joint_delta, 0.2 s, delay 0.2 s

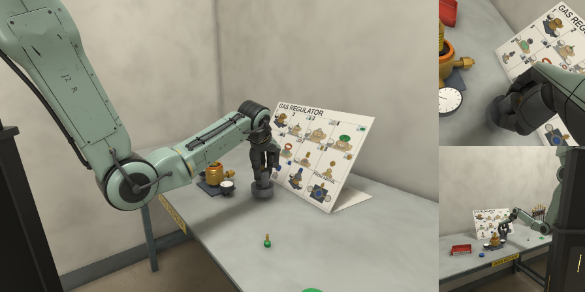R joints -36 10 98 16 -75 -27, 478 382 869, 0 0 -100, 45 89 0, 35, tips 19 28 148, 30 82 150, 8 82 150, -14 52 68. Torso joints 708. Base. Camera 365 -385 1235, -3 95 -31, 100 1 -6

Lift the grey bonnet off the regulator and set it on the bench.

R501497493501509496485t502525493i498487497m499487496r500499500 B500500500
